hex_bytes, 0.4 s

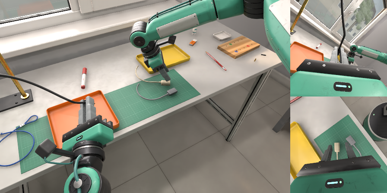R 85 522 638, 50 87 2, 5 -1 -100, 44. L -150 368 334, -19 -10 98, 84 -53 12, 9. Camera 588, 0 72 70, 100 1 0

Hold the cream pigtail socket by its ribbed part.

7BA7697D87438089489918207D581C85781769AFED
